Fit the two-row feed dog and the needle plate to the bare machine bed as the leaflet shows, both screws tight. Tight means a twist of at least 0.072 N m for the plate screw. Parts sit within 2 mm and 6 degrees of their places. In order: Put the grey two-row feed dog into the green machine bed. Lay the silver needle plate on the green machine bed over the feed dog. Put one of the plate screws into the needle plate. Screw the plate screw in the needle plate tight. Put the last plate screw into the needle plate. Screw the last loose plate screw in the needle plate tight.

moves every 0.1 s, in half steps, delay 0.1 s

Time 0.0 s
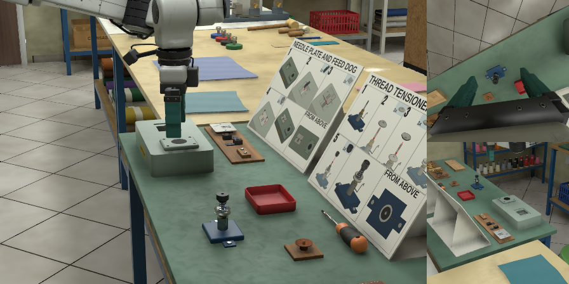C518 R479604587500600500503500600094e458557666

hold
B500500506
B501501519
B503502536
B504502549
B503503557
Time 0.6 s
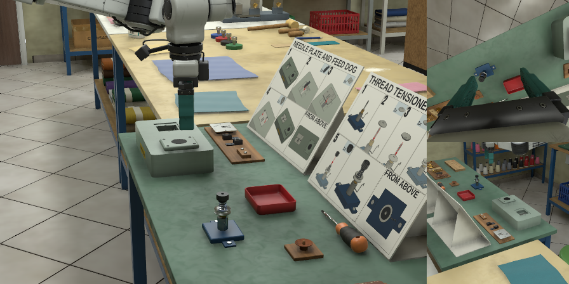C518 R486604604500600500495500600094e458557677

B503503559
B504502554
B503502543
B502502527
hold
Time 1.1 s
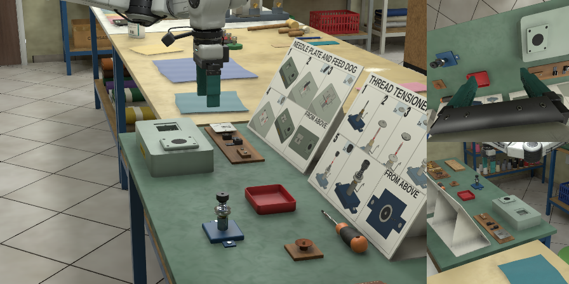C518 R495604644500600499476501597094e454557713

hold
hold
hold
hold
hold
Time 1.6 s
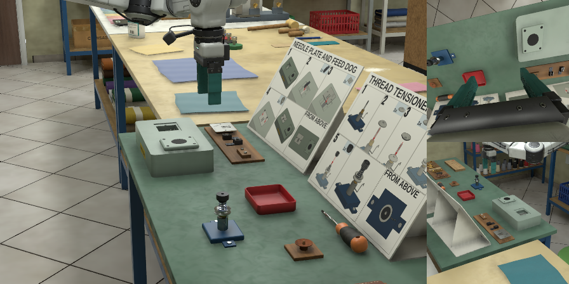C518 R495604647500600499475501597094e453557716

hold
R503506514500500500460
R508512532500500500460
R516522559500500500460
R520532580
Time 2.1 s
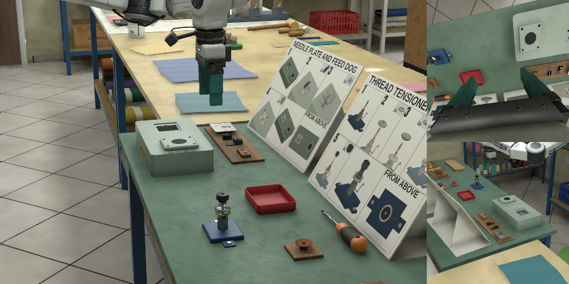C518 R496605651500600499475501597094e452558718

R525538596501500501460
R527540600501500501460e467508555
R527540600500500500460
R527540600500500500460
R527540600
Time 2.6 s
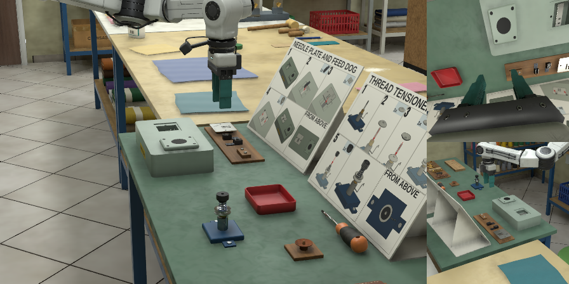C518 R503616677500600500475500597052e444562732

R527540600
R525540601e474506530
R527542600e479502525
R527546597501502499500e483504517
R525552590
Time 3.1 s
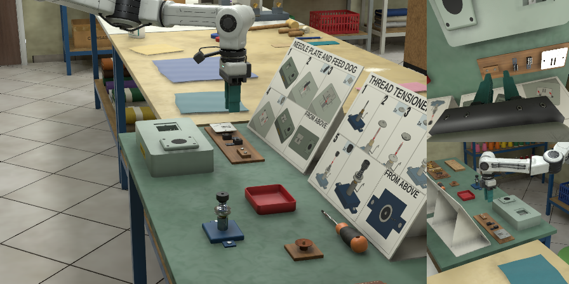C518 R510628704499600500476500597025e437564740

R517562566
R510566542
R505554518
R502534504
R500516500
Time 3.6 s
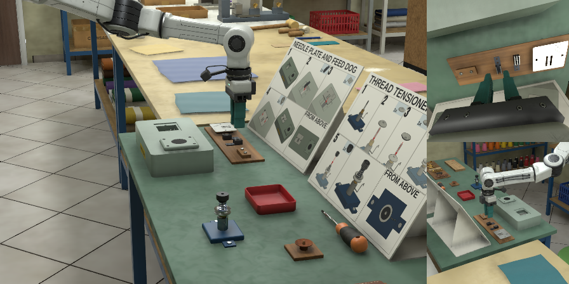C518 R514643717500600500476500597025e435569738

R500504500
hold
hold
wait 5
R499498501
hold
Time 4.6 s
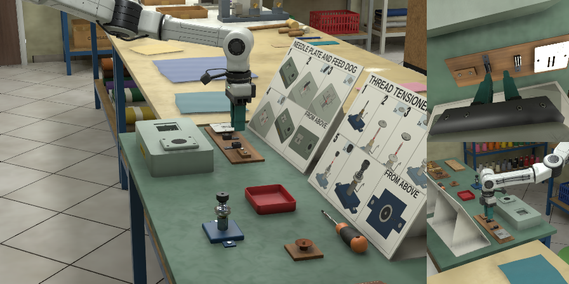C518 R514644717500600500476500597025e435570738

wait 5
R500500500
hold
R500500497
R498498490
R497498480499500499500
R494498472
R495498470500502500500
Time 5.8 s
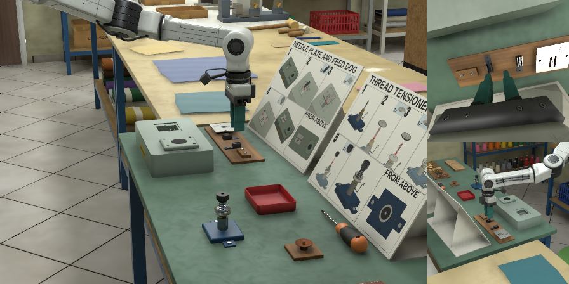C518 R513644715500600500476500597025e435571738

R497498477
R498498487
hold
R499500499
hold
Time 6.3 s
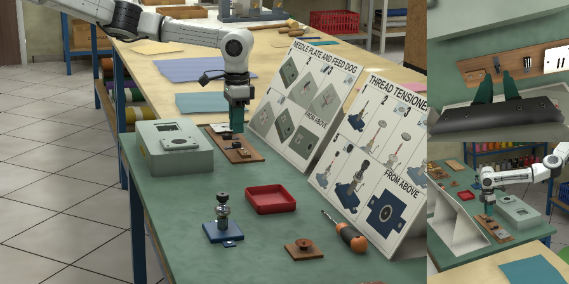C518 R513644710500600500477500597025e435571737

hold
hold
R500498500
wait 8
R500508500
R500516500
R499526499e500506494
R499532499e503506491
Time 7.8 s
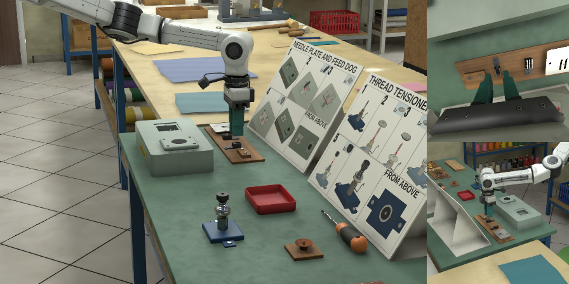C518 R513646710500600500477500597025e435572736

R500536500
R500534500
R499524499
R500514500
hold
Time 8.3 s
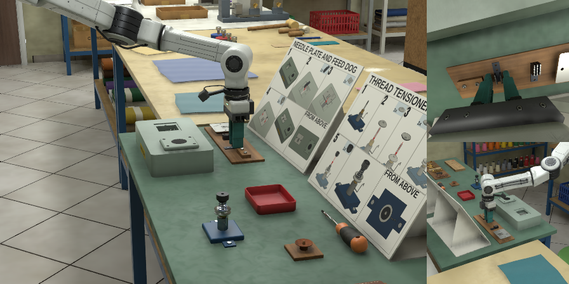C518 R512654710500600500477500597025e436575734

R500502500
hold
hold
R500498500500500500475
hold
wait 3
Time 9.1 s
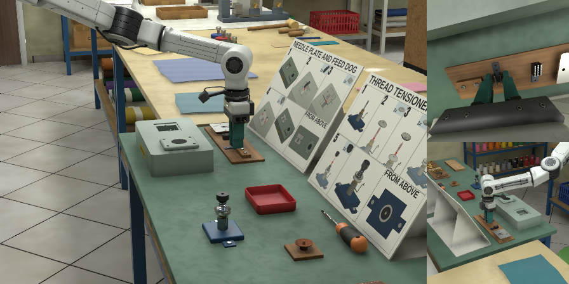C518 R513655710500600500477500597020e436575733

hold
hold
hold
R500484500
R497464500500502500500
R490434502500516500500
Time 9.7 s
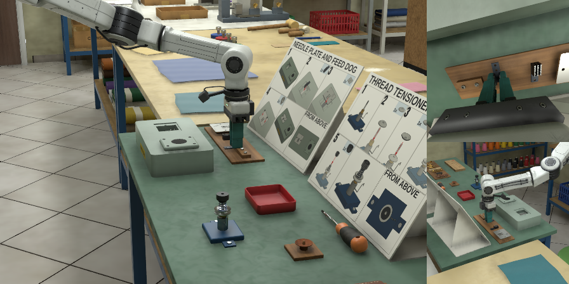C518 R513654710500600500477500597013e436575733

R480416503499534501500
R465424505499562501500e480464550
R452448507499588501500e470470552
R445470506499600501500e466480548
R444484507499604501500e464490541
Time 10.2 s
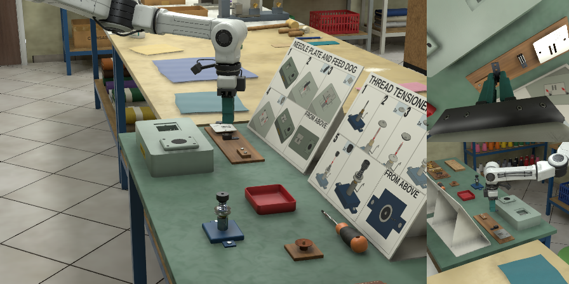C518 R506636711501600500521500598013e431567745

R444494507501604501500e464490538
R444498507500602500500e466486536
R444500507499602501500e464486535
R445500508499602501500e464486532
R445500506500602500500e465484531
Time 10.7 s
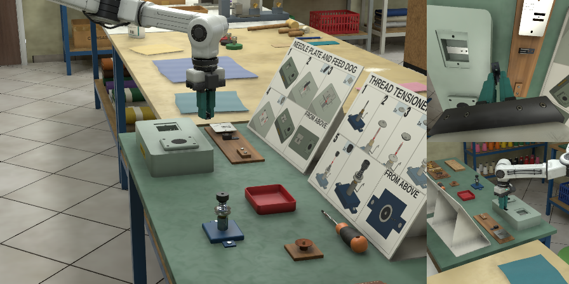C518 R491634713500600500592500539013e421564755

R446498507500602500500e467480529
R445500508500602500500e467478529
R445500508499602501500
R444502507499602501500
R446504507500600500500
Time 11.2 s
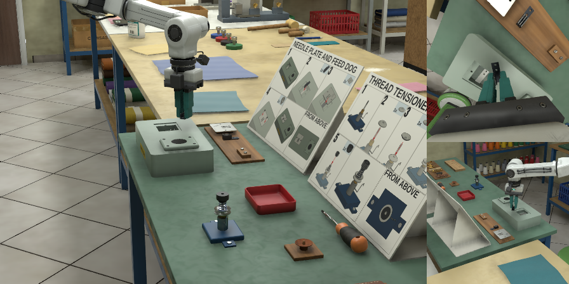C518 R476635715500600500585499448013e411559763

R451512506500592500500e475480518
R459520505501578501500e482484513
R475524503500548500500e489496506
R487524502499522501500e494508500
R494514500
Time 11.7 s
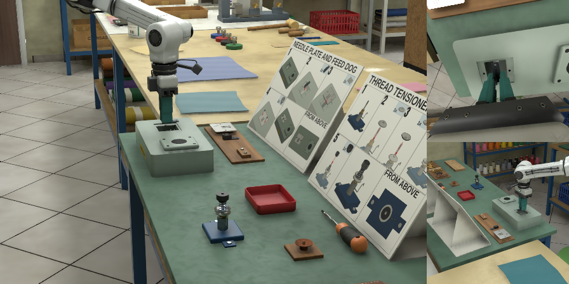C518 R464639716500600500527500404013e405555768

R499506499
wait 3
R500498500
hold
hold
R500502500
R496504502
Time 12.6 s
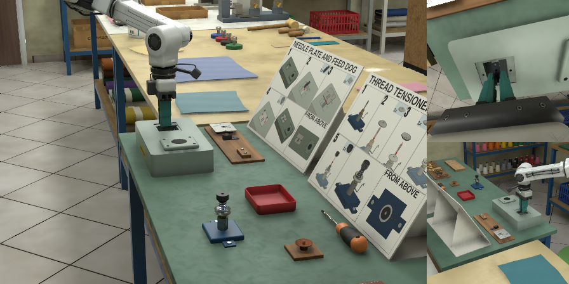C518 R464641716500600500524500403013e404556768

R493508502
R496510502
R500510500
R500510500
R500510500
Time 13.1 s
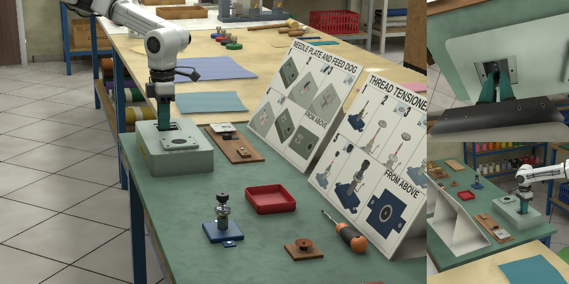C518 R463643717500600500524500403013e404557767

R500510500
R500510500
R500510500
R500500500
R499498501
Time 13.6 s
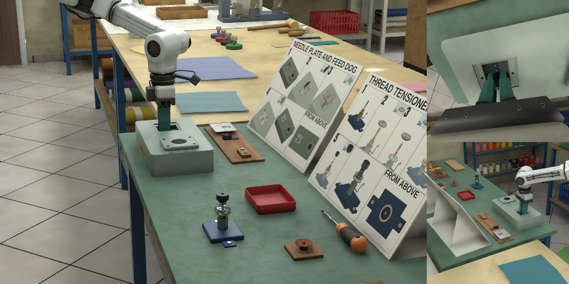C518 R463645717500600500524500403013e404559767

hold
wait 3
R499500501500500500514
R499500501501498499509
hold
hold
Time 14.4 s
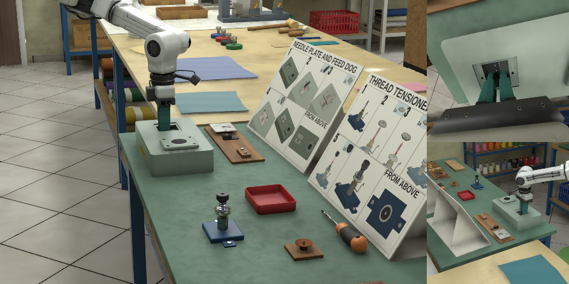C518 R463645717500600499524499403015e403559767

hold
hold
hold
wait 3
R500500497
hold
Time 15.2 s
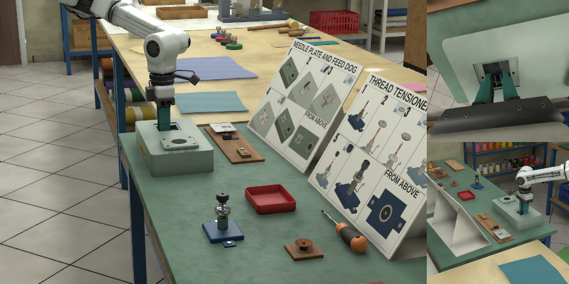C518 R463645717500600500525500403022e403559767

hold
hold
R500484500
R503466500500498500540
R512444508500488500540
R525434518500474500540
